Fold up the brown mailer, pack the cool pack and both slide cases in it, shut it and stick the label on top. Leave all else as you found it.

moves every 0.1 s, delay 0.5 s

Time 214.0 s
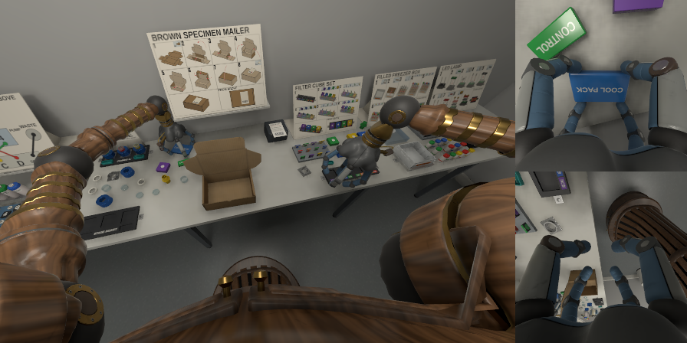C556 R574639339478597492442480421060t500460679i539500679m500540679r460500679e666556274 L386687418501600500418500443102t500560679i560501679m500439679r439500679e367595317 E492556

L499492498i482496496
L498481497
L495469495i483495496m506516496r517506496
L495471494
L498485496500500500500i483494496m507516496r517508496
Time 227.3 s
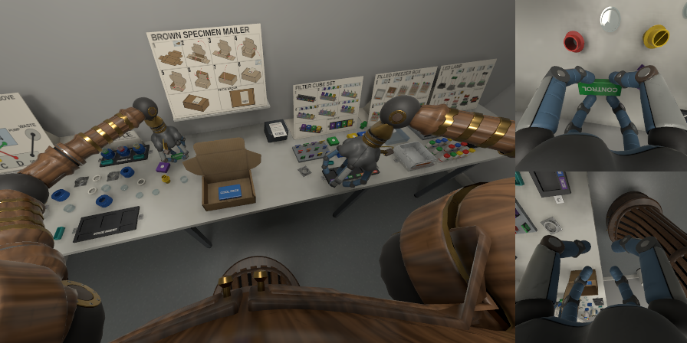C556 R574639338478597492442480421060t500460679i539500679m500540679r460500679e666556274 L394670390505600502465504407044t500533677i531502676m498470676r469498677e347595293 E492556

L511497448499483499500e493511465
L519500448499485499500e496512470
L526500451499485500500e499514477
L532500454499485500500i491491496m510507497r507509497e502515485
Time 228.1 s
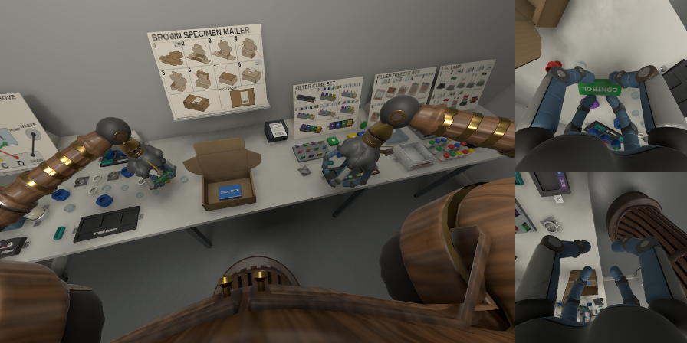C556 R574639339478597492442480421060t500460679i539500679m500540679r460500679e666556275 L394660348504600506517506402044t500533677i531502676m498470677r469498677e333599258 E492556

L550500508499488499500e517499554
L552500509499489499500e521497557
L553499509500490499500e524491559
L553499509500490500500e530498557
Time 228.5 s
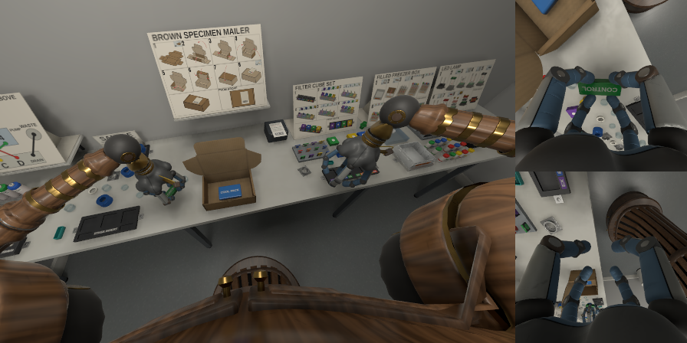C556 R574639339478597492442480421060t500460679i539500679m500540679r460500679e666556275 L409660333502600507540505408044t500533677i531502676m498469677r469498677e335606255 E492556

L554500508500490499500e536506552
L554500509501490499500e537493553
L552499509501489499500e539491550
L549499509500488499500e541501542
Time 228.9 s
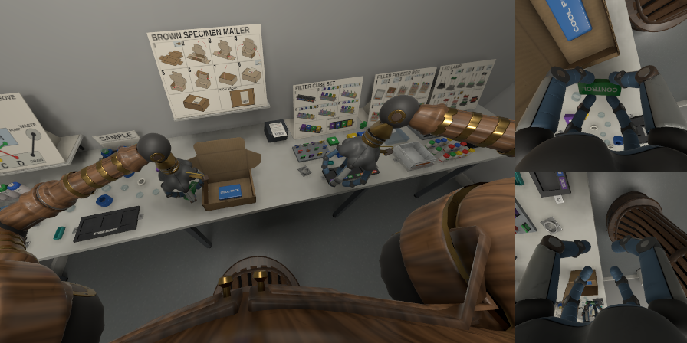C556 R574639339478597492442480421060t500460679i539500679m500540679r460500679e666556275 L430660335501600506557504418044t500533677i531502676m498469677r469498677e341604277 E492556

L540500507500488499500e536508530
L526501505501489499500
L512511505501492499500
L502527508501496499500
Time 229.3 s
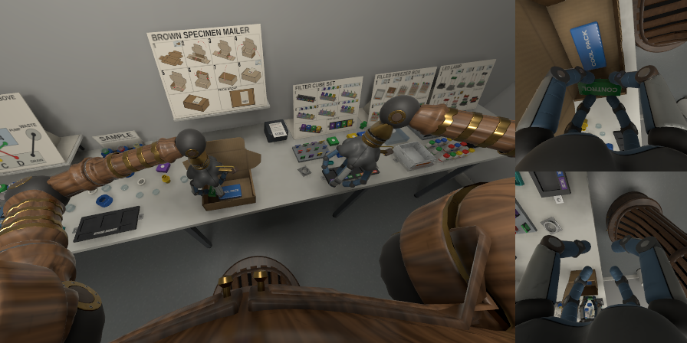C556 R574639339478597492442480421060t500460679i539500679m500540679r460500679e666556275 L454661340500600506569504427044t500533677i531502676m498469677r469498677e356602302 E492556

L497536509e502514493
L497535508e500512493
L498530506e501511494
L499523502
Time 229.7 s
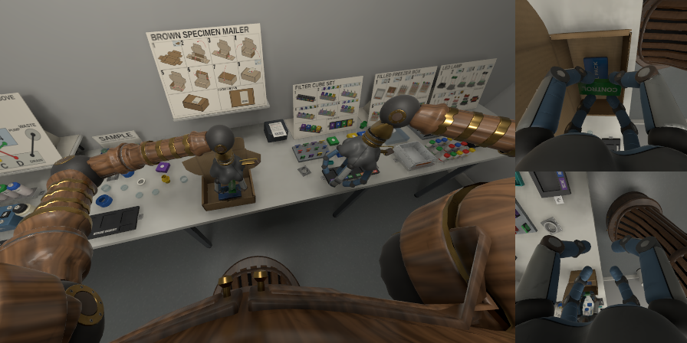C556 R574639338478597492442480421060t500460679i539500679m500540679r460500679e665556274 L471661343499600506581504441044t500533677i531502676m498469677r469498677e371603316 E492556

L499515499t500496498i496496498m504504498r504504498
L498508499t500501500i499500500m500501500r501500500
L499503498i501500500m500499500r499500500
L499501499t500502500i502499500m501498500r498501500
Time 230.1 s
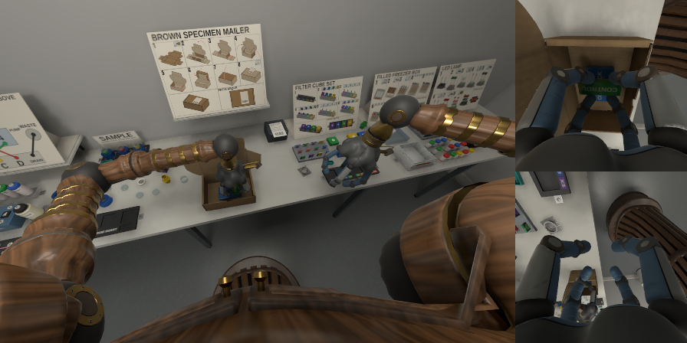C556 R574639339478597492442480421060t500460679i539500679m500540679r460500679e666556275 L472674347499600506583504444044t500533677i531502676m498469677r469498677e373609314 E492556

Lt500502500i503499500m501497500r498501500
L499500499t500503500i503499500m501497500r497502500
Lt500508501i507498501m501492501r492502501
Lt500510502i507498501m502492501r489503501
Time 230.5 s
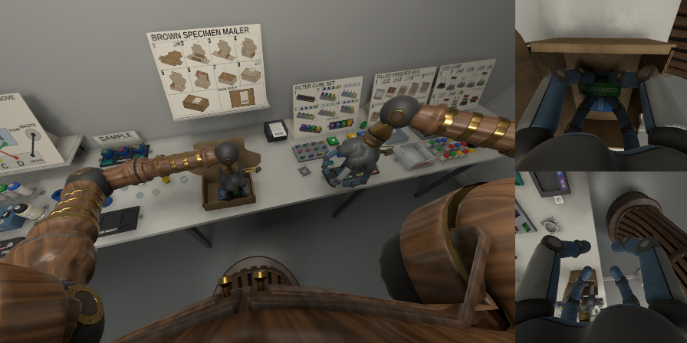C556 R574639338478597492442480421060t500460679i539500679m500540679r460500679e665556274 L471682348499600506583504444045t500534677i532502677m498469677r469497677e372613312 E492556

Lt500510502i506499501r489503502
Lt500505502i503499501m501497501r490502502
Lt500499501m500498501r491502503
Li501500501r492501503
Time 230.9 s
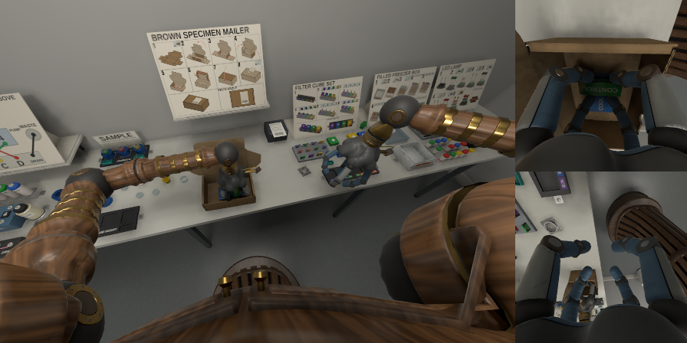C556 R574639339478597492442480421060t500460679i539500679m500540679r460500679e665556275 L471682348499600506583504444049t500535677i535502677m498466677r467497677e372613312 E492556

L499493498r492501503
L499481498r492501503
L500468496r500500501e500485508
L501459492r505499499e500481511
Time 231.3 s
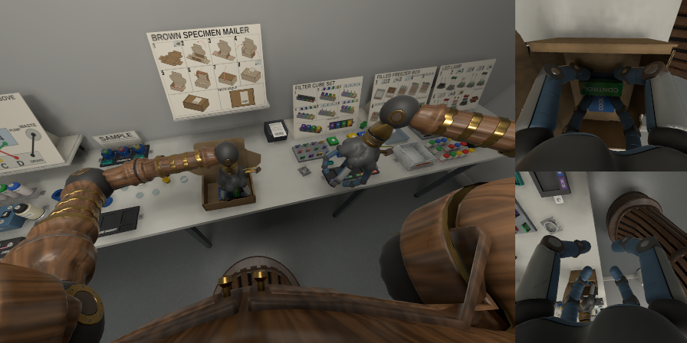C556 R574639339478597492442480421060t500460679i539500679m500540679r460500679e665556275 L471682348499600506583504444067t500546679i542500678m500459678r459500677e372613312 E492556

L501465491r506499499
L500483495r504499499
hold
hold
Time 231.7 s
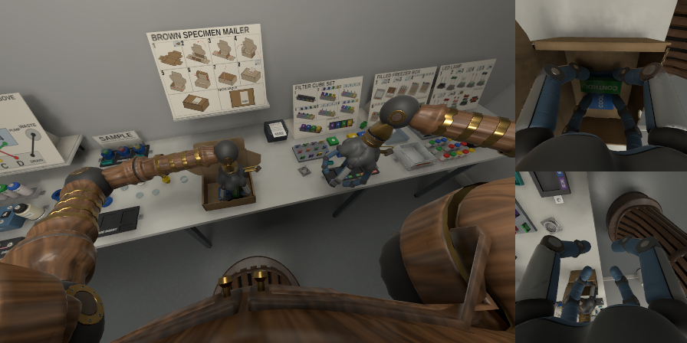C556 R574639339478597492442480421060t500460679i539500679m500540679r460500679e665556274 L471679348499600506583504444066t500543679i543500679m500458679r451501680e372612312 E492556

hold
hold
L486486491499506500500i501500500
L472473484499512500500
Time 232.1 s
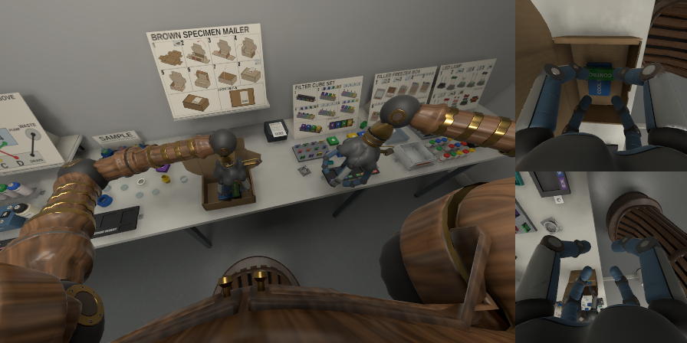C556 R574639339478597492442480421060t500460679i539500679m500540679r460500679e665556275 L472665346499600507583504444066t500543679i543500679m500458679r456500679e372606316 E492556

L464472485499513500500e467478481
L461477489499513501500t500501500m500499500r499500500e468478479
L459482492498512501500e468481475
L459484493498511500500e469484471
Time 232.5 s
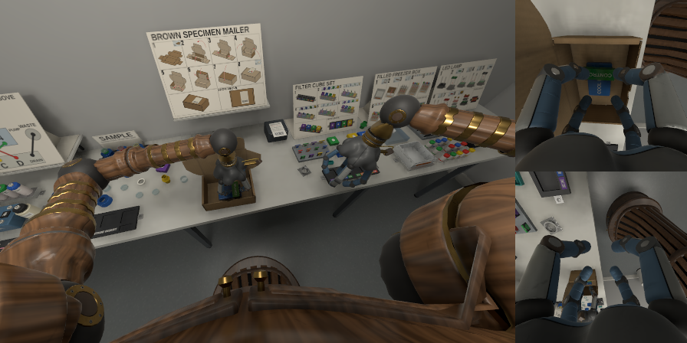C556 R574639339478597492442480421060t500460679i539500679m500540679r460500679e665556274 L472666346499600506583504444066t500543679i543500679m500458679r457500679e372606315 E492556

L457485493498511500500e470485468
L456486493498511501500i501500500m500499500e471485467
L454488493499511501500e473486464
L453489494499511501500e473486461
